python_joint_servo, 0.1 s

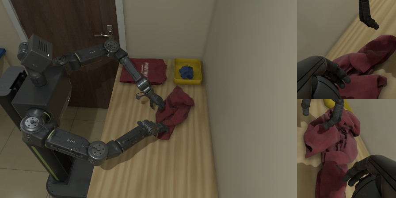R joints 73 16 -87 62 76 -40 0, 643 13 83, 4 5 -100, 68 73 6, 44, tips 13 11 104, 17 67 105, 4 68 105, -11 68 102, -23 70 92. L joints 91 43 -117 88 62 -27 43, 618 189 84, 6 -4 -100, -92 39 -7, 41, tips 13 -13 104, 17 -66 105, 3 -66 105, -11 -66 102, -23 -68 91. Torso joints 735. Base. Camera 628 -743 1265, -4 65 -76, 100 7 1
right.servo_j([1.273, 0.279, -1.518, 1.090, 1.334, -0.700, -0.004])
right.gripper.move(0.044)
right.move_thumb(0.013, 0.011, 0.104)
right.move_index(0.017, 0.067, 0.105)
right.move_middle(0.004, 0.068, 0.105)
right.move_ring(-0.011, 0.068, 0.102)
right.move_little(-0.023, 0.070, 0.092)
left.servo_j([1.586, 0.758, -2.046, 1.530, 1.084, -0.476, 0.753])
left.gripper.move(0.041)
left.move_thumb(0.013, -0.013, 0.104)
left.move_index(0.017, -0.066, 0.105)
left.move_middle(0.003, -0.066, 0.105)
left.move_ring(-0.011, -0.066, 0.102)
left.move_little(-0.023, -0.068, 0.091)
torso.move(0.735)
base.move(0.000, 0.000, 0.000)

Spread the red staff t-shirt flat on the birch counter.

right.servo_j([1.232, 0.209, -1.510, 0.967, 1.354, -0.659, -0.084])
right.move_middle(0.004, 0.069, 0.105)
right.move_ring(-0.011, 0.069, 0.102)
left.servo_j([1.510, 0.690, -2.016, 1.463, 0.985, -0.474, 0.836])
left.move_thumb(0.013, -0.012, 0.104)
left.move_index(0.017, -0.065, 0.105)
left.move_middle(0.003, -0.065, 0.105)
